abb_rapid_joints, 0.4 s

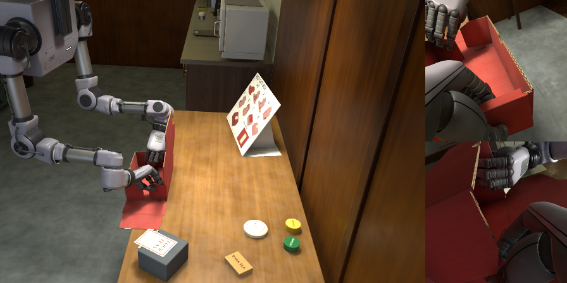R joints -3 1 94 63 -63 -113, 465 -107 835, 58 27 -77, -1 95 32, 0, tips 15 38 123, 21 50 124, 5 52 124, -11 54 121, -28 49 109. L joints 5 -11 90 27 -99 -66, 367 97 819, -29 -1 -96, -22 97 6, 4, tips 15 -38 122, 21 -56 124, 5 -58 124, -12 -65 121, -31 -60 109. Torso joints 560. Base. Camera 878 -1340 1763, -14 86 -49, 98 18 5
T_ROB_R: MoveAbsJ [-2.7,1.4,94.0,62.6,-63.3,-112.8], vmax, fine, tool0;
T_ROB_R: g_MoveTo 0.0;
T_ROB_R: Set_thumb [15.2,37.8,123.2];
T_ROB_R: Set_index [20.7,49.9,124.4];
T_ROB_R: Set_middle [5.0,52.0,124.1];
T_ROB_R: Set_ring [-11.4,54.4,120.9];
T_ROB_R: Set_little [-28.4,48.8,109.4];
T_ROB_L: MoveAbsJ [5.0,-10.5,89.7,26.6,-99.3,-66.3], vmax, fine, tool0;
T_ROB_L: g_MoveTo 4.0;
T_ROB_L: Set_thumb [15.3,-38.2,122.1];
T_ROB_L: Set_index [21.3,-56.3,123.8];
T_ROB_L: Set_middle [5.0,-58.1,123.9];
T_ROB_L: Set_ring [-12.4,-65.4,120.6];
T_ROB_L: Set_little [-30.8,-60.2,109.1];
Set_torso [560.4];
Set_base [0.0,0.0,0.0];

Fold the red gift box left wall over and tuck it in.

T_ROB_R: MoveAbsJ [-2.7,1.5,93.6,62.9,-63.5,-112.8], vmax, fine, tool0;
T_ROB_R: g_MoveTo 0.8;
T_ROB_R: Set_thumb [15.2,36.9,123.2];
T_ROB_R: Set_index [20.7,50.8,124.3];
T_ROB_R: Set_middle [5.0,53.9,124.4];
T_ROB_R: Set_ring [-11.4,55.2,121.0];
T_ROB_R: Set_little [-28.4,50.3,109.4];
T_ROB_L: MoveAbsJ [5.1,-10.7,89.5,26.7,-99.0,-66.4], vmax, fine, tool0;
T_ROB_L: g_MoveTo 0.1;
T_ROB_L: Set_thumb [17.3,-64.7,109.8];
T_ROB_L: Set_index [20.3,-42.2,117.8];
T_ROB_L: Set_middle [5.0,-50.7,120.4];
T_ROB_L: Set_ring [-12.3,-61.7,120.6];
T_ROB_L: Set_little [-31.8,-58.7,108.7];
